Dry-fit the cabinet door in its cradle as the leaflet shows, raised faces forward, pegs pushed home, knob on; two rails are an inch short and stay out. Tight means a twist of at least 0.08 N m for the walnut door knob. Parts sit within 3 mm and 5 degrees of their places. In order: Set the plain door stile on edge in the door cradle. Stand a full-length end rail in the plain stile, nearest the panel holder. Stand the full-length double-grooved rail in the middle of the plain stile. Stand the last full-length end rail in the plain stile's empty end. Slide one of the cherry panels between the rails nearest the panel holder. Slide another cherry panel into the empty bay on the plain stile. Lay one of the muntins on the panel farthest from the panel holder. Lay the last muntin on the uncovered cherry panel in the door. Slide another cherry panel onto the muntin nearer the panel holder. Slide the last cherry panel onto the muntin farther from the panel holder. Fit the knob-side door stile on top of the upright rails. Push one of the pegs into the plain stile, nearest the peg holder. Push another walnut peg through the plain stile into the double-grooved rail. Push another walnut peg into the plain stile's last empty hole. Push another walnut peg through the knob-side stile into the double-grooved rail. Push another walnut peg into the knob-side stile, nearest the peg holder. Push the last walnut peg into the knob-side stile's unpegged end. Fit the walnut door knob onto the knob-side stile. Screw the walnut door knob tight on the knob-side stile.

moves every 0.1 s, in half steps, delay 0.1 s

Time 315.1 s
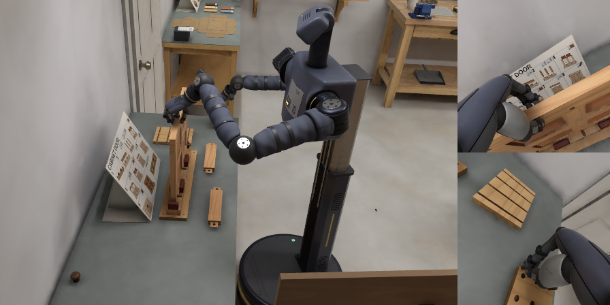C534 R496793762502600505400501507000t514540624i523548625m506557626r490542556l478542551e598737758 L461726635500599517600500497018t515470624i524438626m506437625r490458557l478459552e522706559

R479468398514472498500t501509497i500503500m499491496
R479468398514474500500i500503500m500491495
R481466398515474504500
R483466399515474510500i501503500m500492496
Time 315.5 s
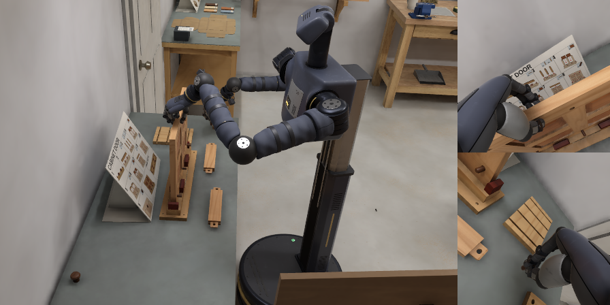C534 R491786740500599517401502486000t515540623i523547625m506556625r490543556l478542551e591739759 L461726635500599517600500497018t515470624i524438626m506437625r490458556l478459551e522706559

R485464399516476514500
R487464399516478516500
R489466397518480518500
R491468396518480518500
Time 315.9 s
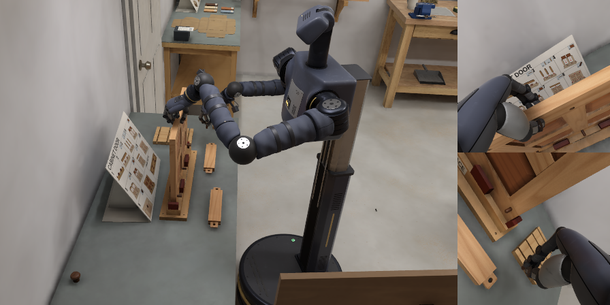C534 R488778718485595528405494469000t515540623i523547625m506556625r490543556l478542551e583746754 L461726635500599517600500497018t515470624i524438626m506437625r490458556l478459551e522706559

R493466398519480520500
R495466398521478522500 Lt502488497i499508497m500504499r500499499
R499466397521476522500
R499468399521476522500
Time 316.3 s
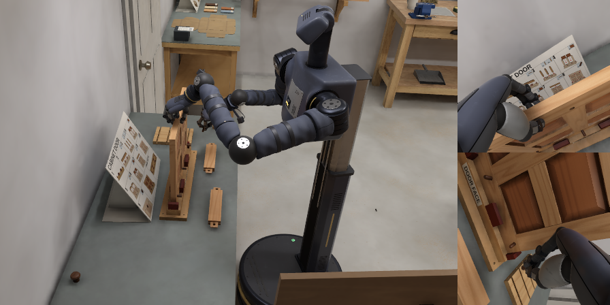C534 R486770696465585539413486452000t515540623i523547625m506556625r490543556l478542551e574756744 L461726635500599517600500497018t515470624i524438626m506437625r490457556l478459551e522706559

R500470405521476520500
R501472413520476516500
R501478431516480512500t500508498i501504501m500491496
R501484447511484509500
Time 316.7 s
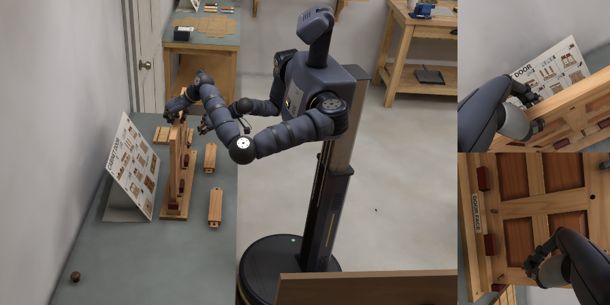C534 R485763676447573543425484436000t515541623i523547625m506556625r490543556l478542551e567762733 L461726635500599517600500497018t516470625i524438625m506437625r490457556l478459551e522706559

R502486455511484507500
R502482449511482509500
R500478434516478512500e464508470
R500472417518472516500
